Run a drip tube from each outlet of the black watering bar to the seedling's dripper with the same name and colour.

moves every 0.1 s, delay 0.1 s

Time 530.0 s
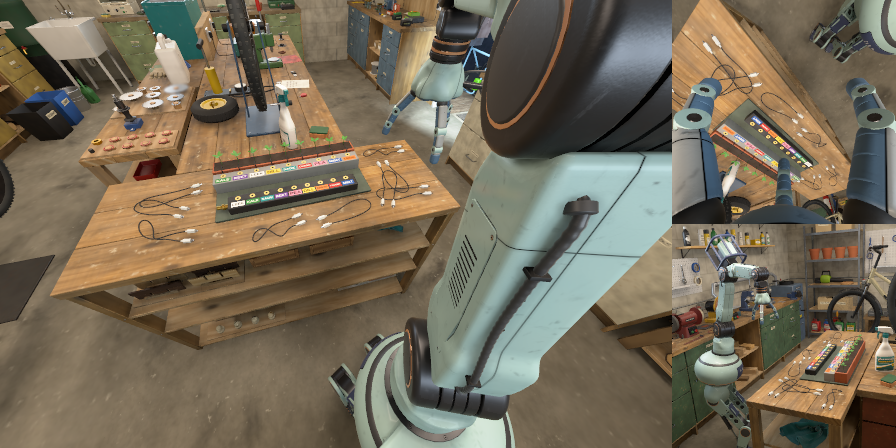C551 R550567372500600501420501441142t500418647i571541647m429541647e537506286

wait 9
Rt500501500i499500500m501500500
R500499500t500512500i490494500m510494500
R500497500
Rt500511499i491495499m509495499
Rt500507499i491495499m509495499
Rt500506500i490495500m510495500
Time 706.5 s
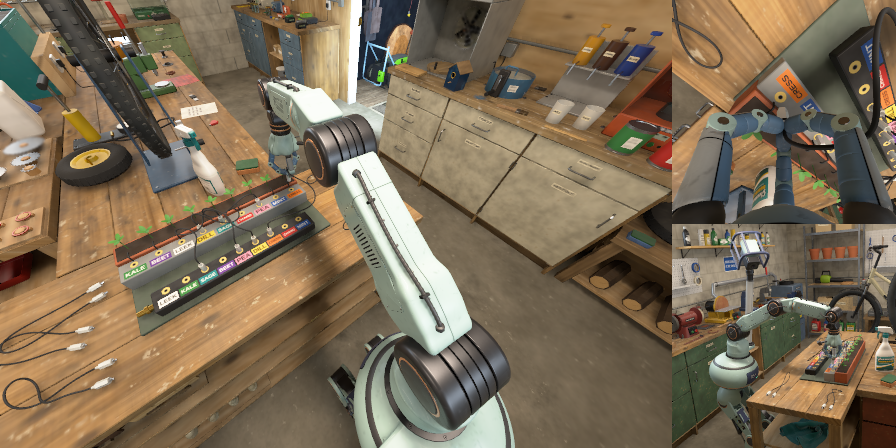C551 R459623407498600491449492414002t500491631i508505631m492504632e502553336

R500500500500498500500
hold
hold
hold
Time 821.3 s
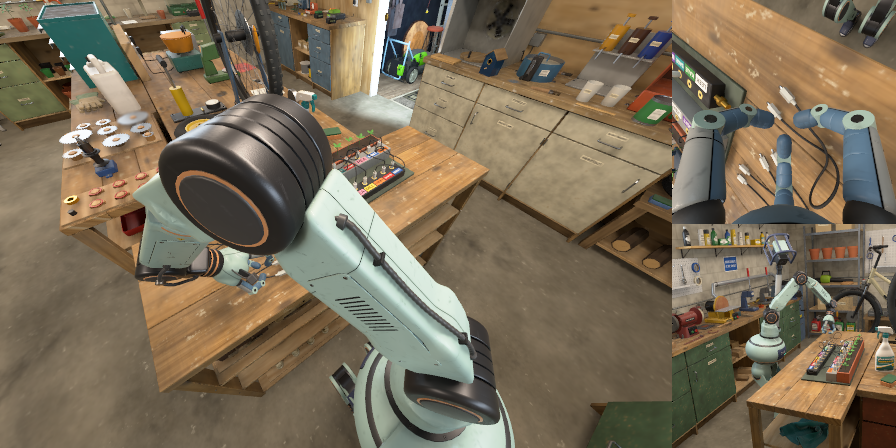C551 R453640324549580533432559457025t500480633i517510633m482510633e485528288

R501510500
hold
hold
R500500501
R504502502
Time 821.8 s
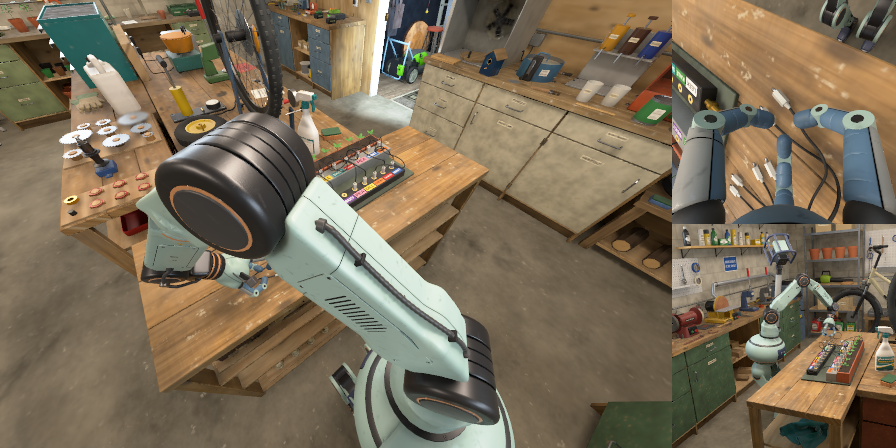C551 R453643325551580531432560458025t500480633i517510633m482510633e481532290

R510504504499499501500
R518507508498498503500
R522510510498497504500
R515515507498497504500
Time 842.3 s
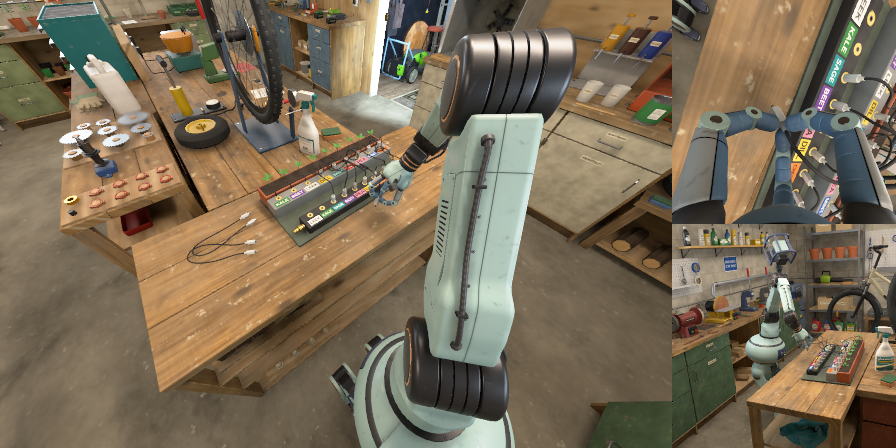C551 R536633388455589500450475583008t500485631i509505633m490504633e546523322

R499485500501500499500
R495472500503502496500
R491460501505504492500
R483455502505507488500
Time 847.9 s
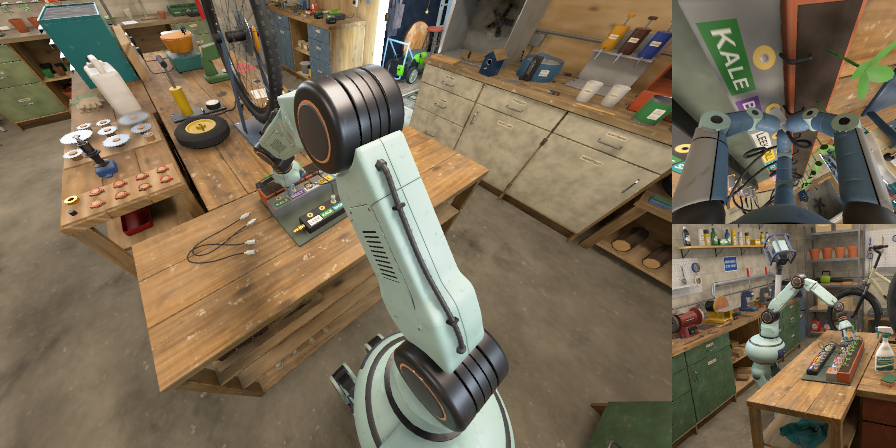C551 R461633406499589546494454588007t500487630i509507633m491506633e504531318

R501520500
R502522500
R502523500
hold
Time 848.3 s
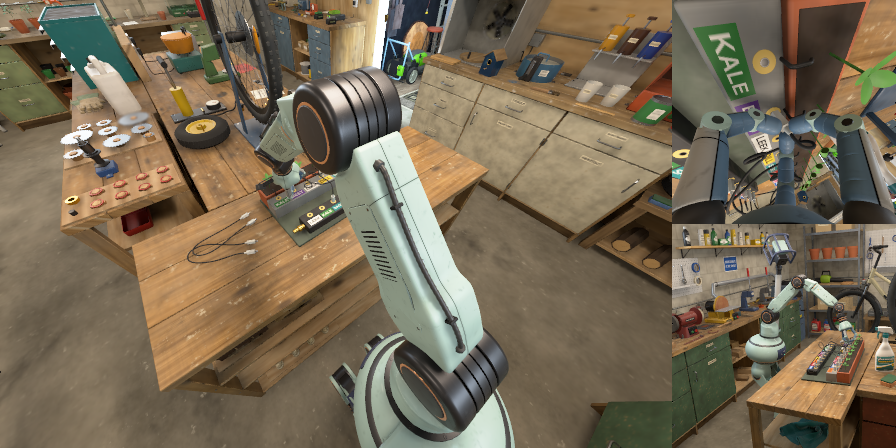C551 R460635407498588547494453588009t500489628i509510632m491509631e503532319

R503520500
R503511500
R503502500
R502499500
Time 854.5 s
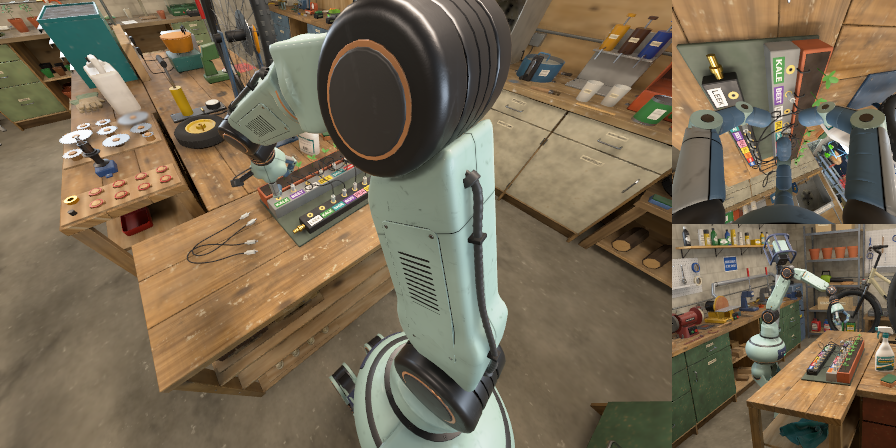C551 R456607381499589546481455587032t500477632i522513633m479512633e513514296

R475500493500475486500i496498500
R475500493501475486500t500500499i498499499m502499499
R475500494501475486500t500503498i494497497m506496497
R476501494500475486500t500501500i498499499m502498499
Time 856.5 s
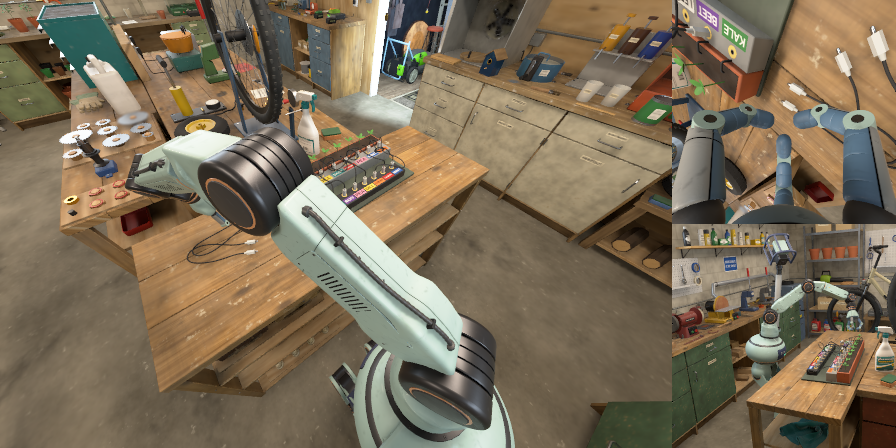C551 R420630371525585546433549445024t500479633i517510633m482510633e475547305

R499530500494486487500
R500524500497492492500
R500516500
hold
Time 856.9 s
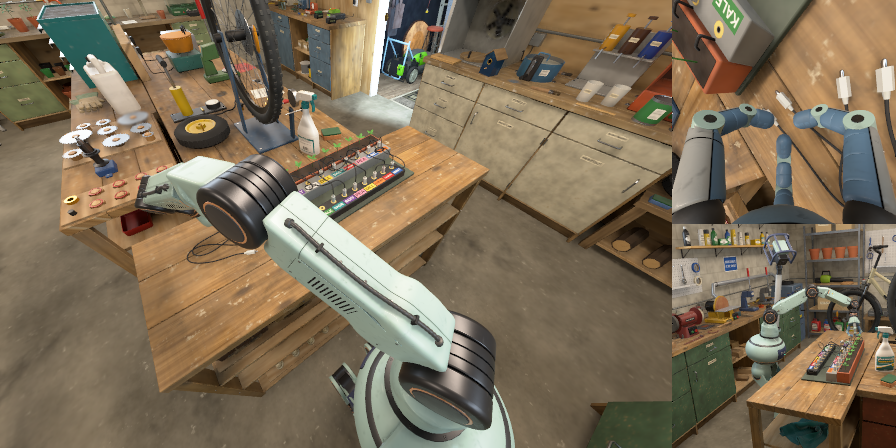C551 R420642371532584545452555431024t500479633i517510633m482510633e471555306

R500502500
hold
hold
R503502504
R506505508501500499500
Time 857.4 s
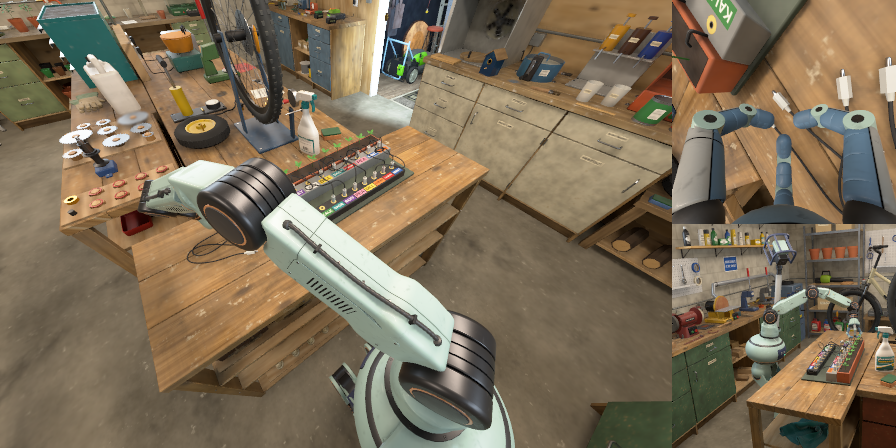C551 R420643371531584545452555431024t500479633i517510633m482510633e471555306

R509510514503501498500
R511515516504501498500
R507519511503500498500
R502521504502500498500
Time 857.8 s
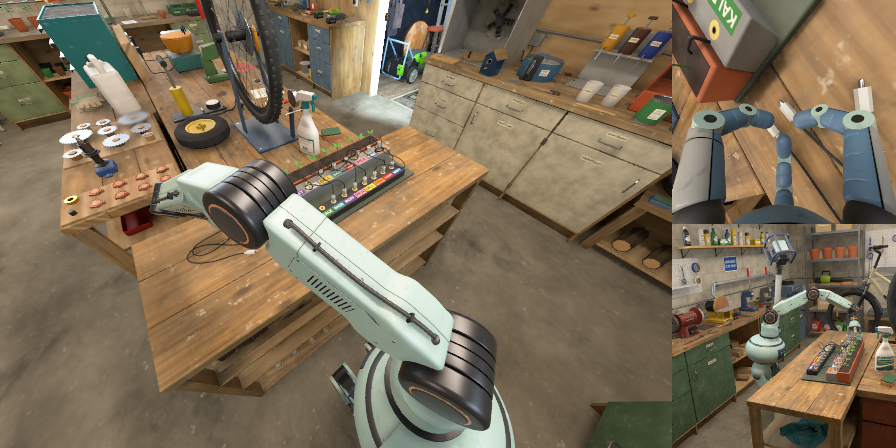C551 R424647377534581547453558434024t500479633i517510633m482510633e471558309

R499516500502500499500
R499510499t500506500i496497500m504498500
R500505499
R500504500i495498500m504498500
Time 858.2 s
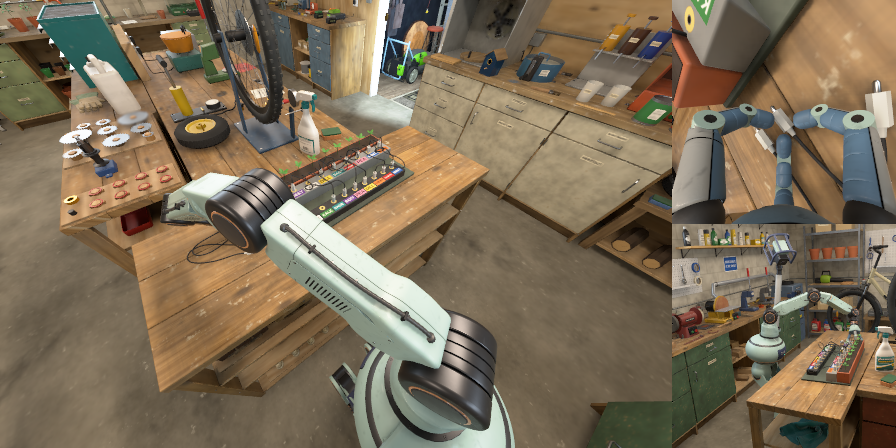C551 R424654378535580549454560435023t500481633i517510633m483510633e469562309

R500504500t500504500i495498500m505498500
R500504500t500499500i495498500
R501505500i495498500m500501500
R501505500i499500500m501500500
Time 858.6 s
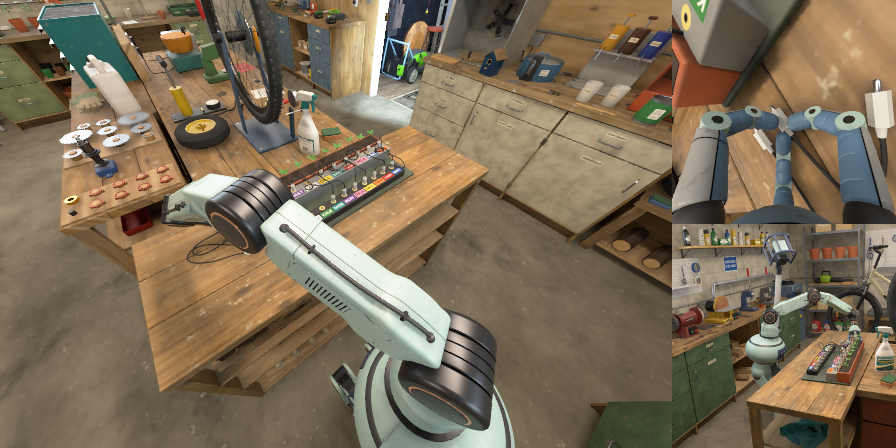C551 R424654378535580549453560435013t500485633i512506633m487507633e469562309

R501502501t500505498i495499497m506499497
R501498501t500505498i496499497
R501490501
R500480500i494498495m506498496
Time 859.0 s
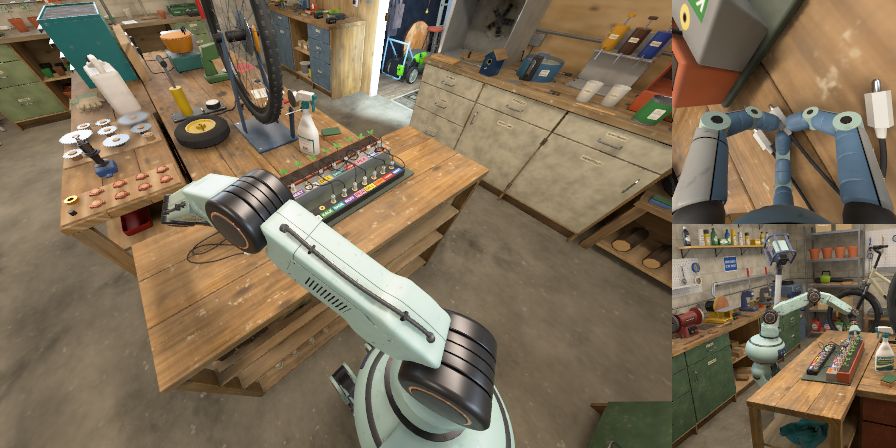C551 R424654377535580549453560435010t500487631i511505633m487506632e469562309

R500471499i493497495m506497496
R500469499t500503499i492497494m507497495
R500474500i491496494m508496495
R500483500m509496495
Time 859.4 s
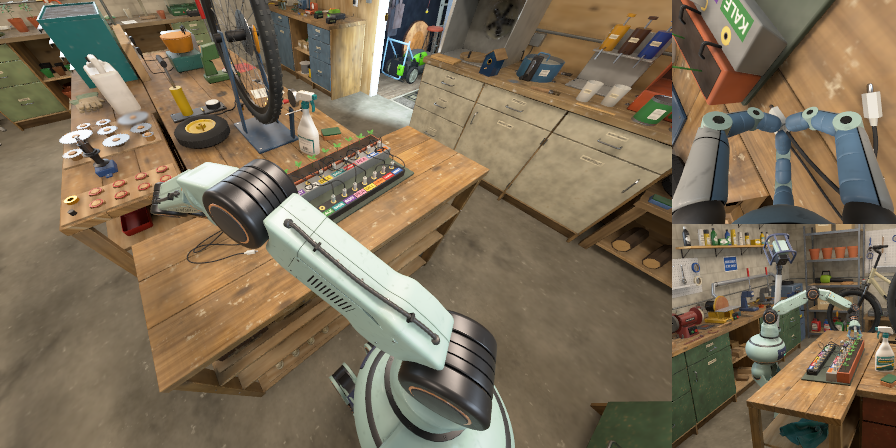C551 R424643377535580549454560435009t500487631i510505632m488506632e471556308

R500492500t500504498i490496493m510496494
R500498500i489496492m510495493
Rt500506496i489495492m511495492
Rt500507496i488494491m512494491
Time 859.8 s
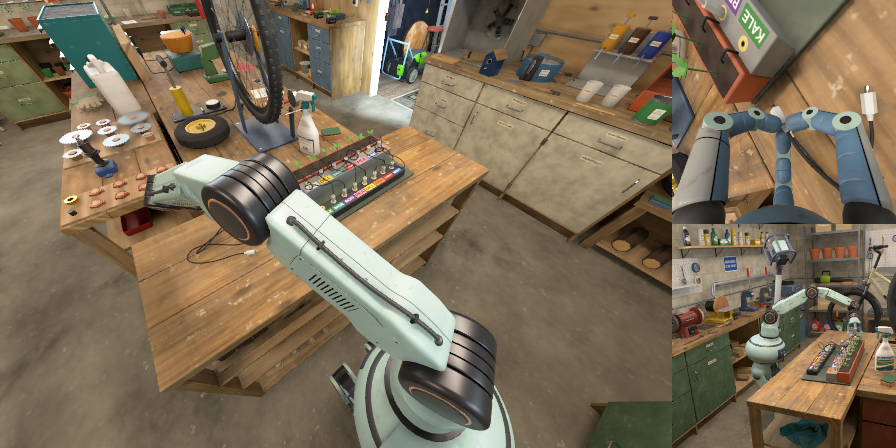C551 R424638377535580549454560435008t500488631i510505632m488506633e472554308

Ri487494491m513494491
Rt500507496i486493490m513493490
Ri486493489m514492489
Rt500507496i485492487
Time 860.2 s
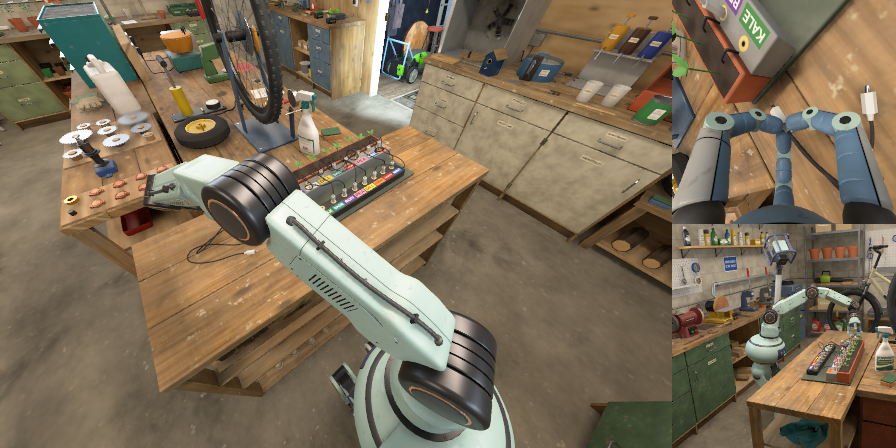C551 R424638377535580549454560435007t500490630i510505633m489506633e472554308

Rt500506498i486493489m514493490
Rt500506497i485493488m514493489
Rt500506497
Rt500507496m515493488
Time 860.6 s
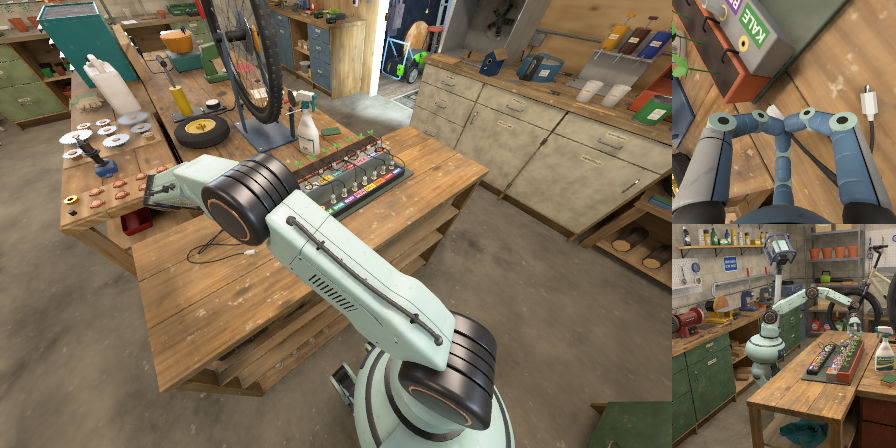C551 R424638377535580549454560435001t500492629i508503632m491503632e472554308

hold
hold
hold
hold
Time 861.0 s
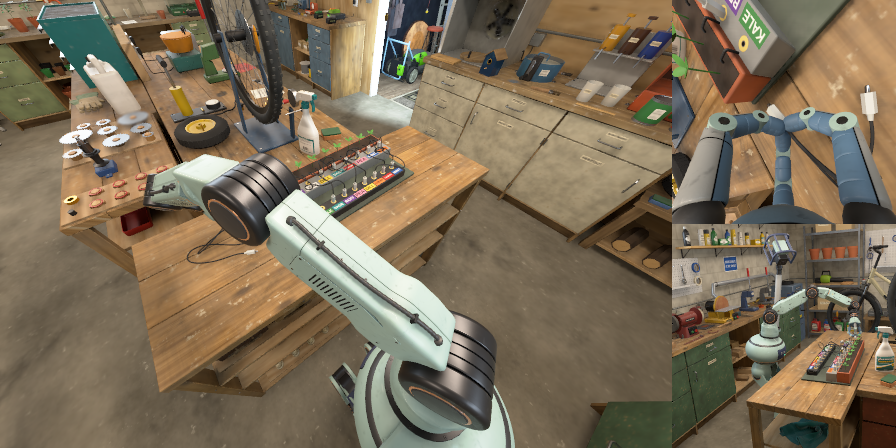C551 R424638377535580549454560435001t500493629i508503633m491504632e472554308

hold
hold
hold
hold
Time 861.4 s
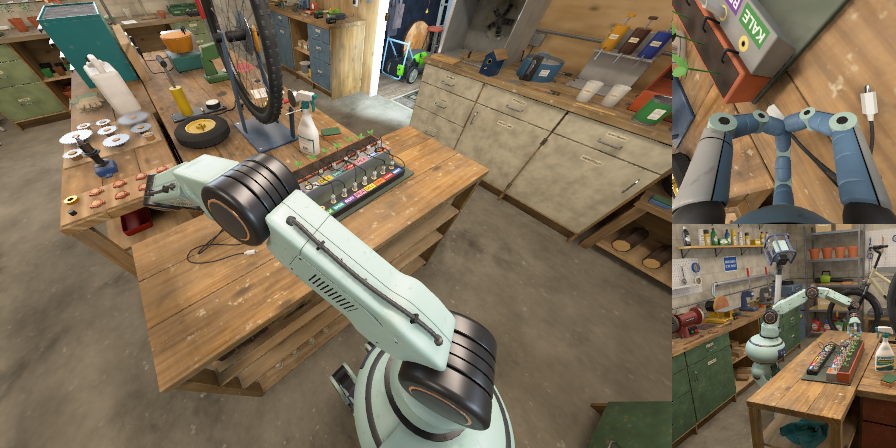C551 R424638377535580549454560435001t500493629i509503633m492504632e472554308

hold
hold
hold
hold
hold
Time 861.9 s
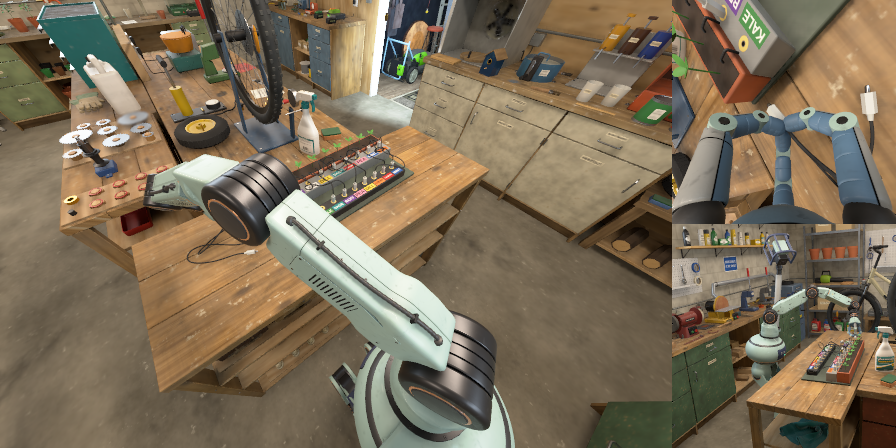C551 R424638377535580549454560435001t500493629i509503633m492504632e472554308

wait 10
R500493500
R502484500498501502500
R507472501493503509500
R514465503488505515500
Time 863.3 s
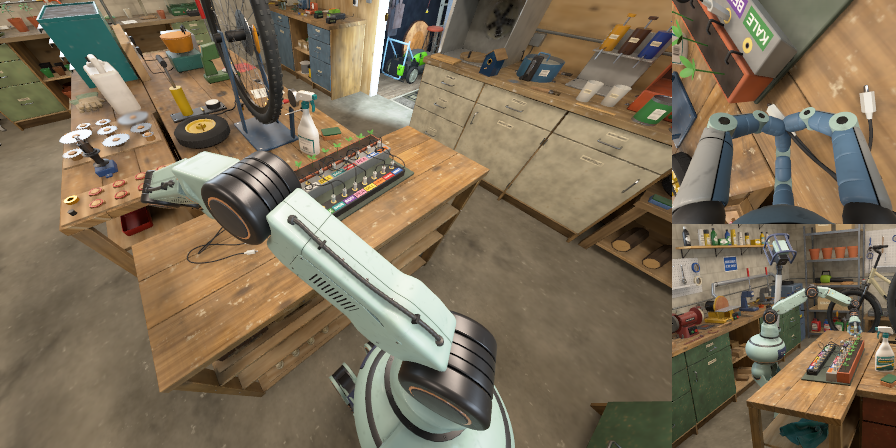C551 R424635377534581548453559435001t500493629i509503633m492504632e473552307

R522467505484507519500
R528473506481509520500
R536481507481511521500
R542487508482512521500
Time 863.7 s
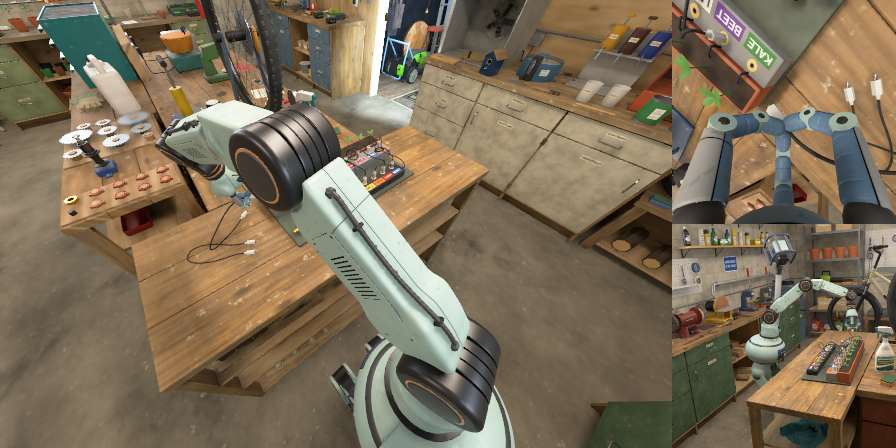C551 R434621379512597523431524431001t500493629i509503633m492504632e493533311

R548493509484514520500
R550498509486517520500
R551500508487519520500
R549500507489520520500
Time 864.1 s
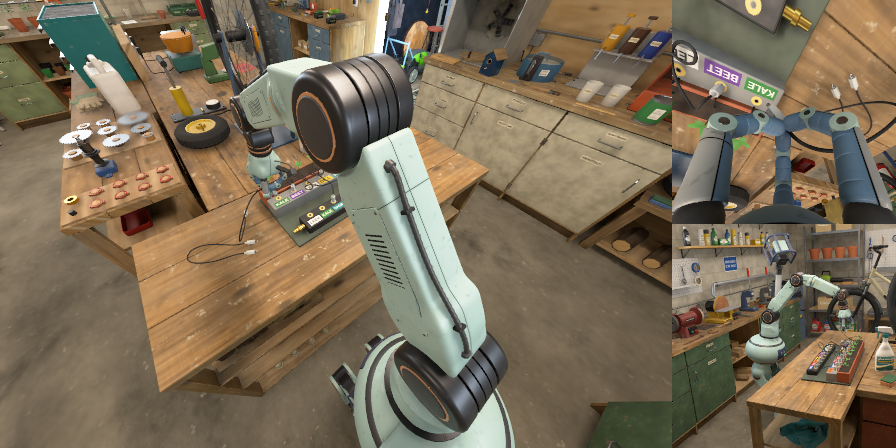C551 R454619382484599501416487448001t500493629i509503633m492504632e511524313

R548500507492521519500
R547501507495522518500
R545502506496523517500
R542505505497523515500
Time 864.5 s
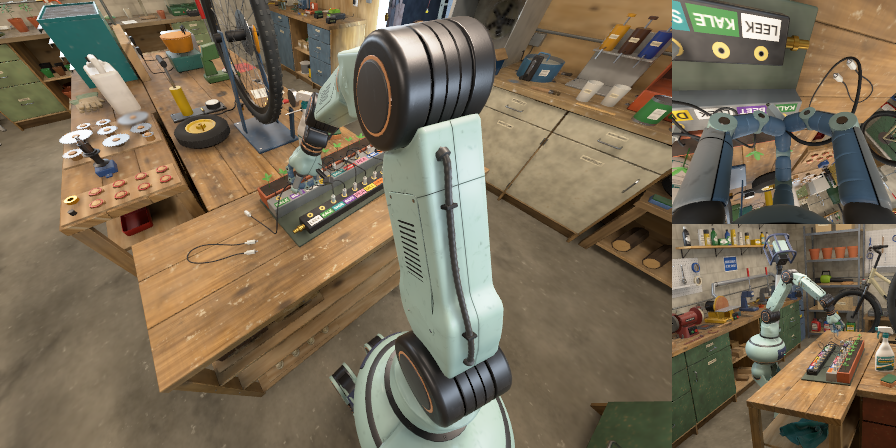C551 R475619385457590502412458479001t500493629i509503633m492504632e525518311

R534514505497520511500
R522521504497514506500
R511520502498507503500
R504514500
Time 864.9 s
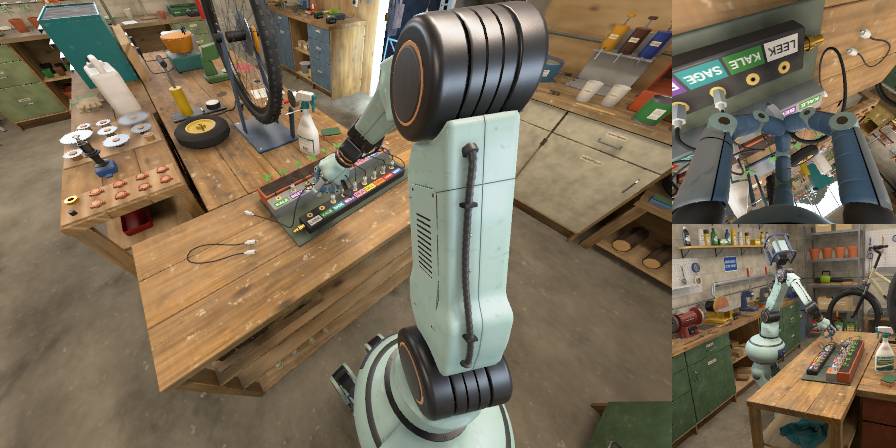C551 R488625387446583511417445504001t500493629i509503633m492504632e529519313

R500506500
hold
hold
hold
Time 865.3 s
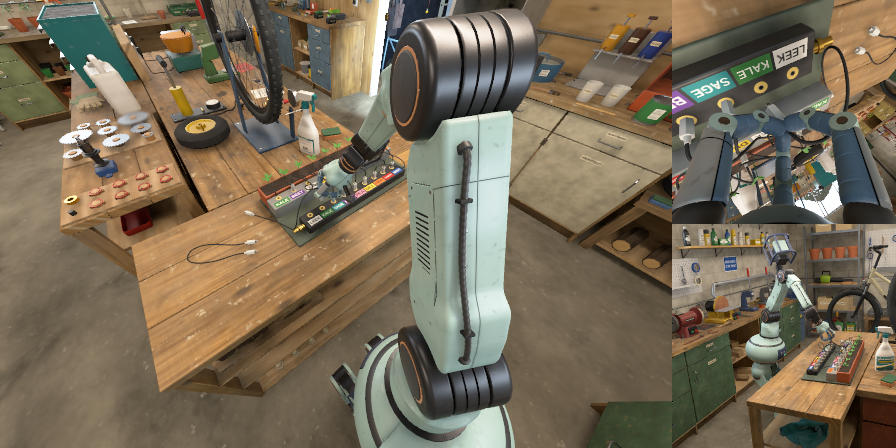C551 R488628387445583511417445505001t500493629i509503633m492504632e529519314

hold
hold
hold
hold
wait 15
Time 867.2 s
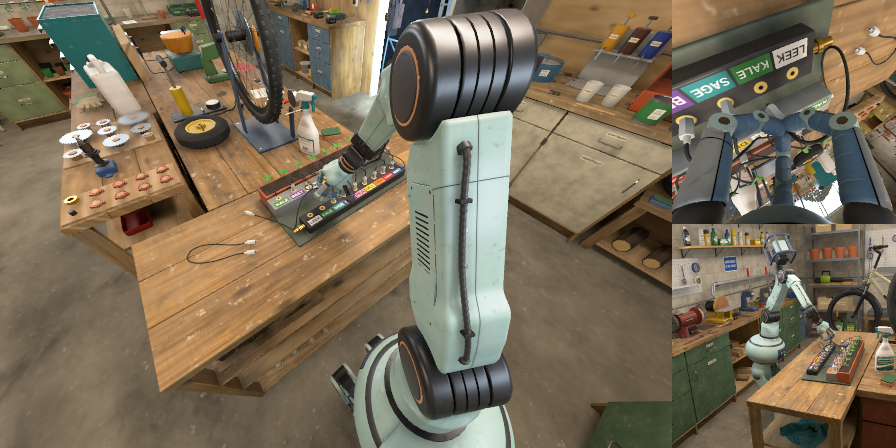C551 R488628387445583511417445504001t500493629i509503633m492504632e529519314

hold
R501504500499500503500
R502509500498500506500
R502514500497500509500
R502515500497500510500
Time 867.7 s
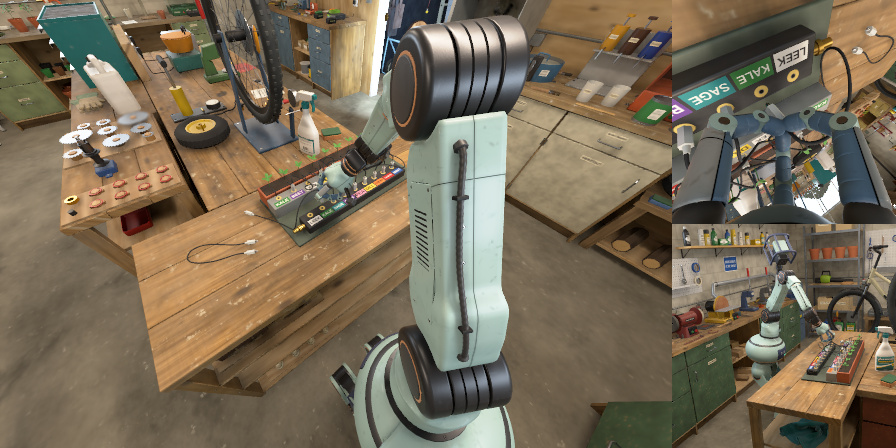C551 R488630387441580509420440505001t500493629i509503633m492504632e530521317

R502513500498500507500
R501509500499500503500
R500506500
R500504500
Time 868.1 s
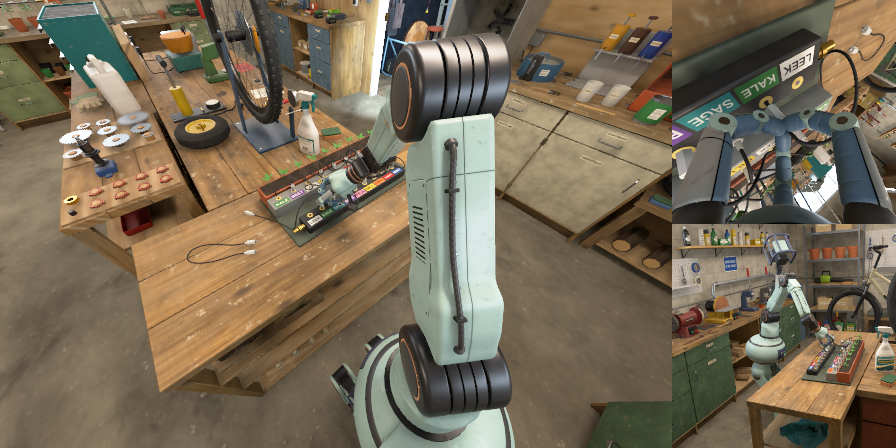C551 R489635387434575507425434507001t500493629i509503633m492504632e531525322

R500503500
hold
hold
hold
R499504500
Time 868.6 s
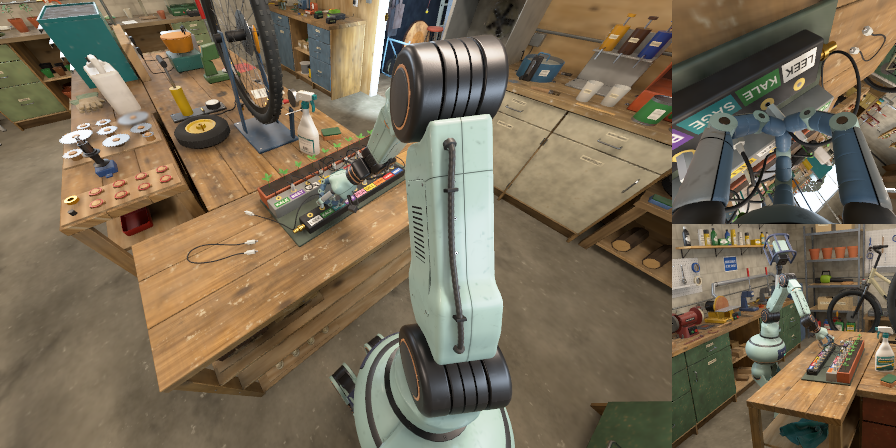C551 R489636387434575507426434507001t500493629i509503633m492504632e531525323

R499506500
R500510500
R500513500
R500516501
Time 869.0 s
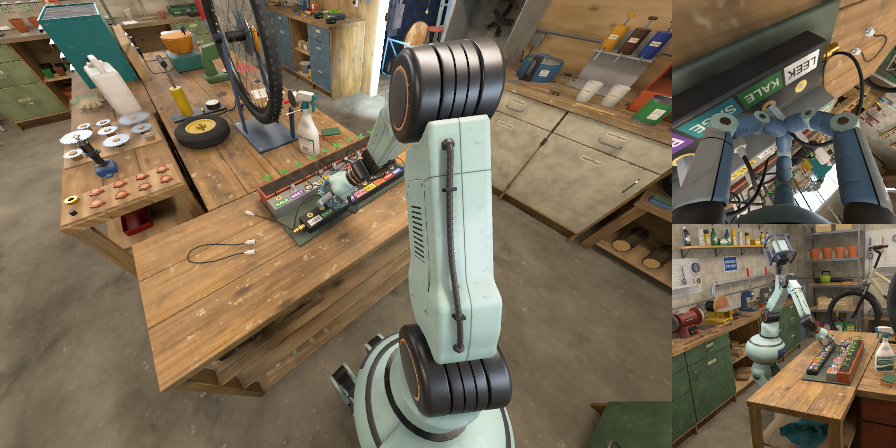C551 R489637387434575507426433507001t500494628i509505632m492505632e531526324

R499518501t500505497i484491487
R498519501t500505498i484490488
R498520501
R497520501i484488490m515488490
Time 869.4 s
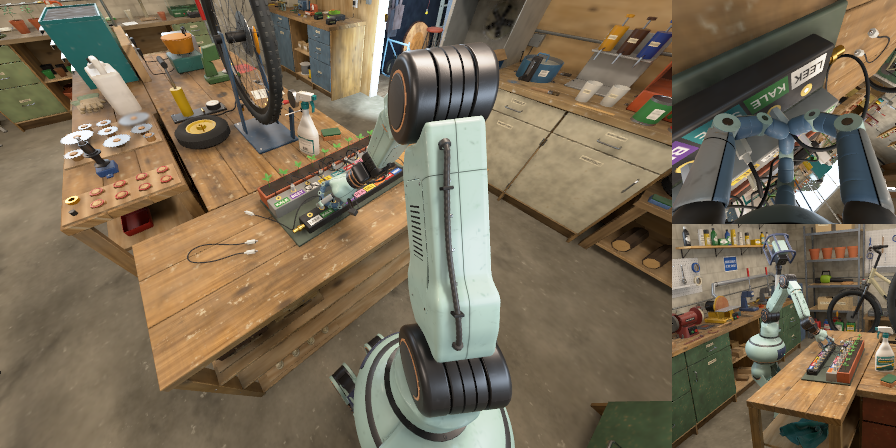C551 R489639388434574507426433507002t500497626i509508630m491509630e531527327

R497517501
R497508501
R497499501
R497495501
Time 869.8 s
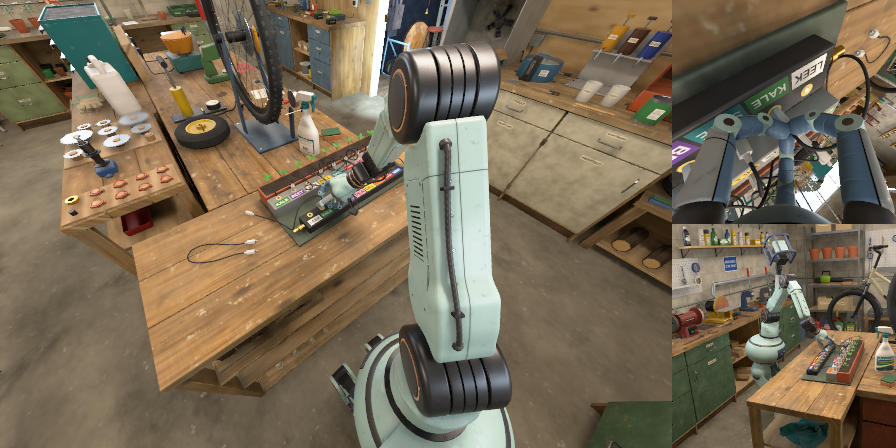C551 R489639387434575507426434507001t500497627i509507631m492508631e531527326

R497494500
R498495500i483491487m515491487
hold
hold
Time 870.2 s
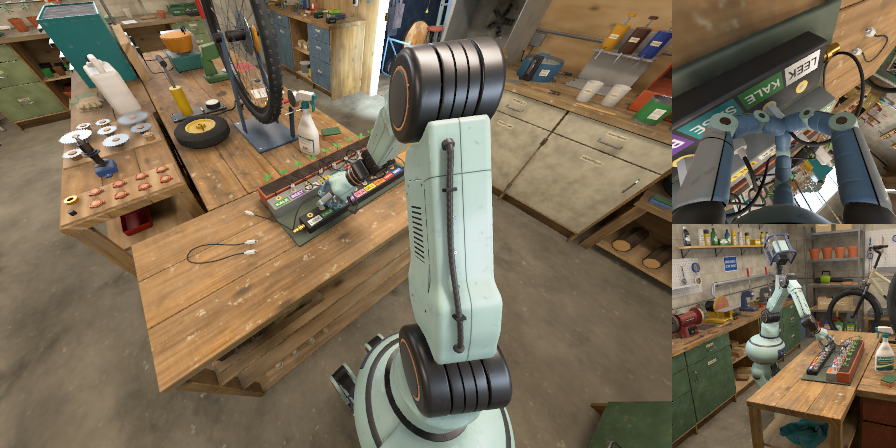C551 R489637387434575507425434507000t500493630i508503633m492503633e531526324

Rt500508495i483492486
Rm516493487
R500500500
R500501500
R500502500
R500503500
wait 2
R500502500t500507495i484492486m515493487
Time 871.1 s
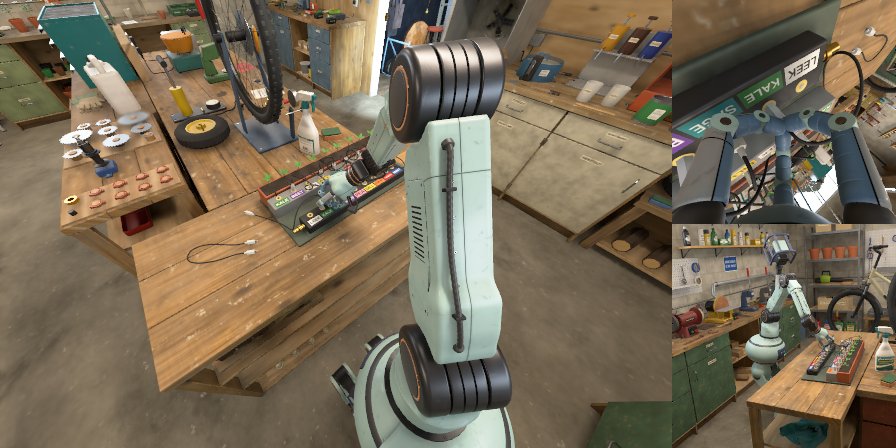C551 R489637387434575507425434507000t500493630i508503633m492503633e531526324

R500501500t500500498i492497492m507497493
R500500500t500491502i503504498m496504498
R500499500t500486503i509507499m491507499
R503495500i510509501m489508501
R507490499t500493501i509507501m492505502
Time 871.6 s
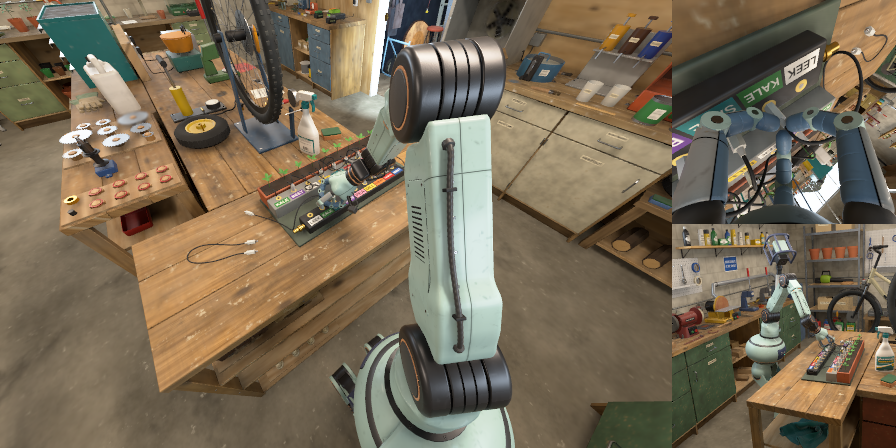C551 R489636387434575507425434507014t500483632i513507632m487507631e531526324

R512482498i504502501m497502501
R517475498i501500500
R519470498
R518466498501500499500t500501500
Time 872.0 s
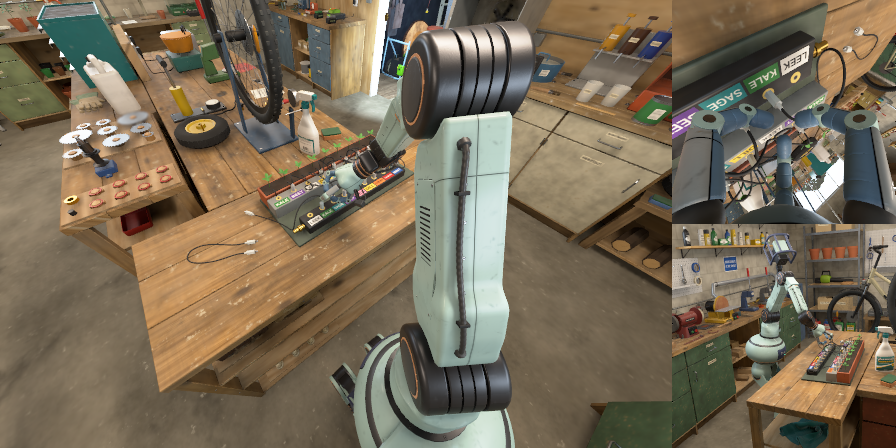C551 R496626386434575507426434507026t500479632i518511633m482511633e534520317

R511459499503499498500t500504499i496498498m504497498
R500454499505498497500t500502500i498499500m502499500
R482457500503494495500t500504498i494497497m505497497
R466466501500490493500t500499501i500500501m500500501
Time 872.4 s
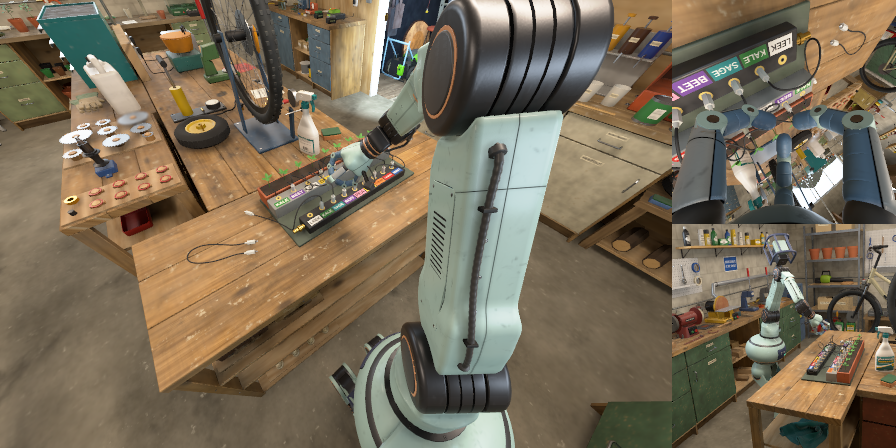C551 R495607386437578509422437501020t500482632i516509632m485509632e534514307

R455478503499489493500t500503499i496497498m504497498
R449489503499488493500t500499501i502501501m498501501
R446496502499488493500i501501501m498501501
R446499502499490493500
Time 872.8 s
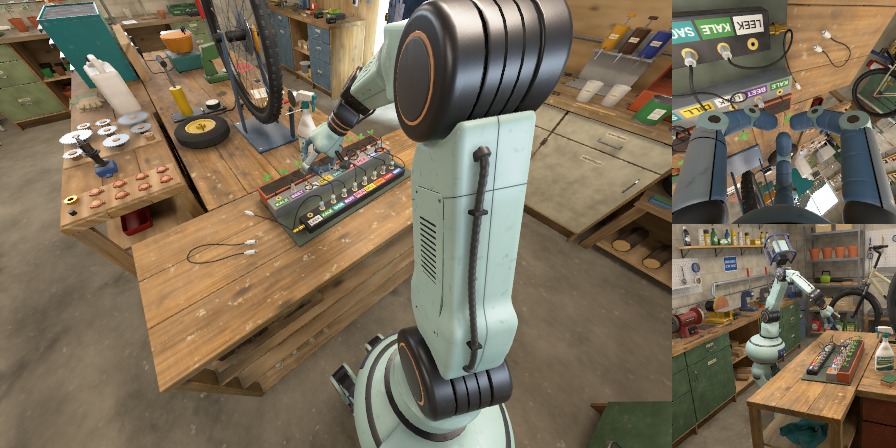C551 R475601387446584497417446488018t500483632i515508632m485508631e527517310

R446500502500491493500m499501501
R447501502501492493500
R447505502501493492500
R448509502502495491500
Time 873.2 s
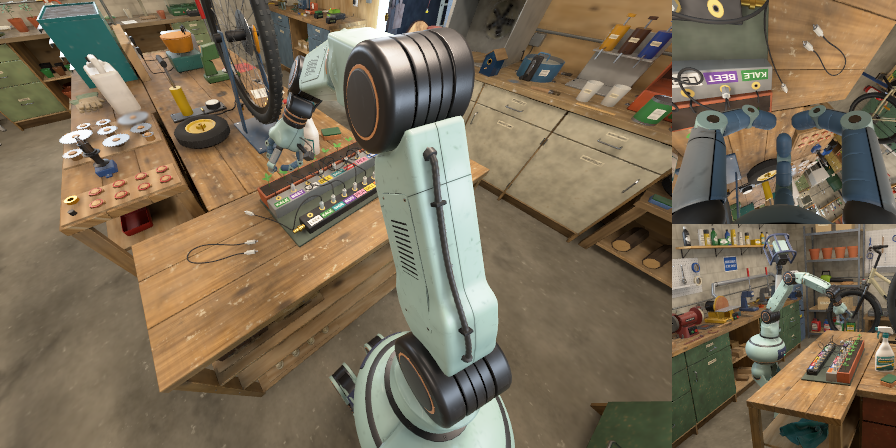C551 R454601387456589492413455478020t500482632i515509632m484509632e518522315

R451514502502497490500
R454519501502499489500
R459526501503501489500
R465531501504503489500
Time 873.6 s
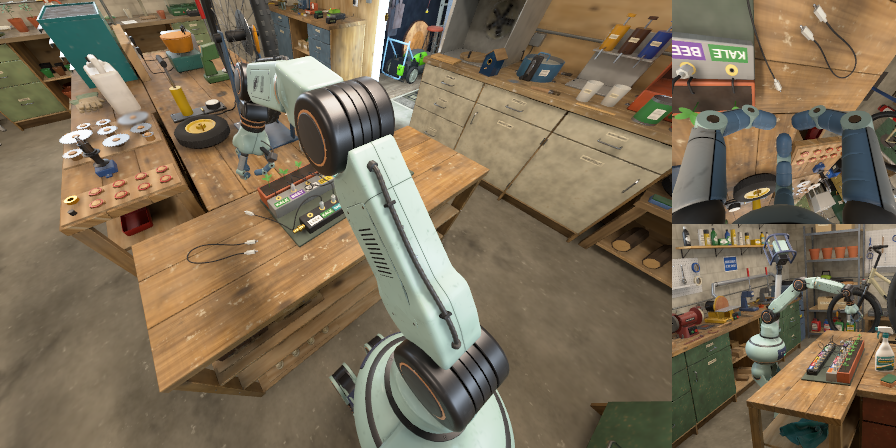C551 R432610388473596493408472474020t500482632i515509632m484509632e499539323

R471536501504504488500
R477540501503505488500
R483542501503505488500
R488541501503505490500
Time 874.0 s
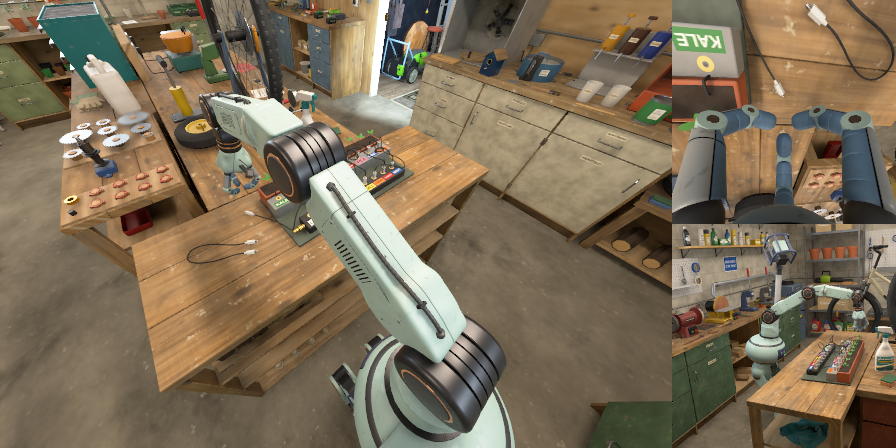C551 R423625389489599498403489478020t500482632i515509632m484509632e489552325

R493540500502504492500
R496537500500502495500
R499528500500501497500
R500518500
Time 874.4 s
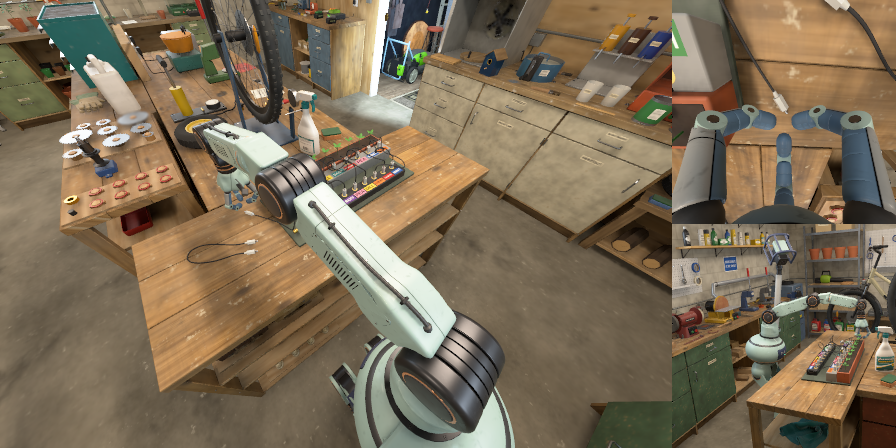C551 R420642389500600500402500483020t500482632i515509632m484509632e481567327

R500508500
hold
hold
hold
R500506501
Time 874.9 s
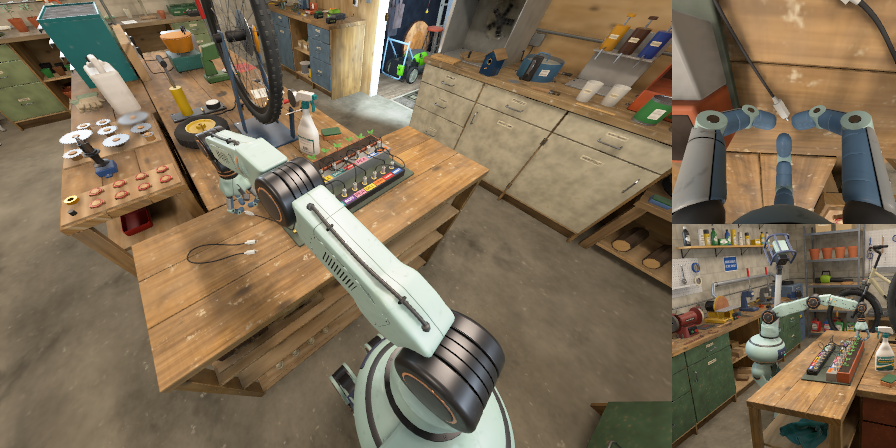C551 R420645389500600500401500483020t500482632i515509632m484509632e480569327

R500513501
R500520502
R500523502
R500520502
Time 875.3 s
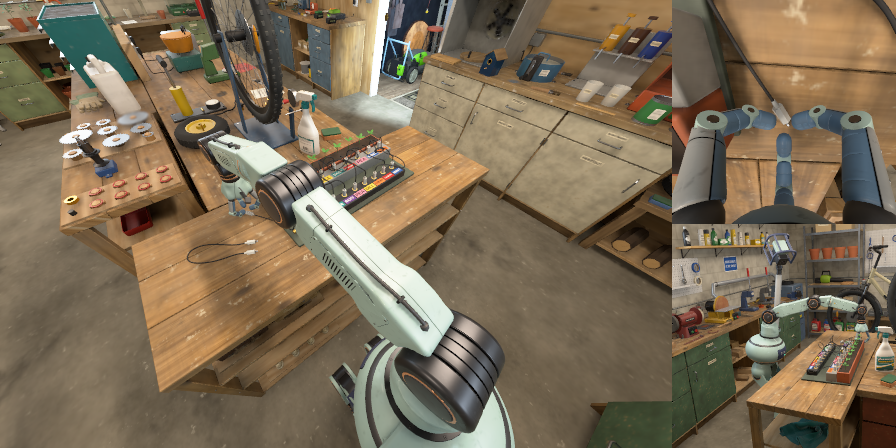C551 R420651389500600500401500483020t500482632i515509632m484509632e479573328

R500513501t500505500i496497500m504498500
R500510500t500502503
Rm500500501
Rt500498505i496498500m500500499
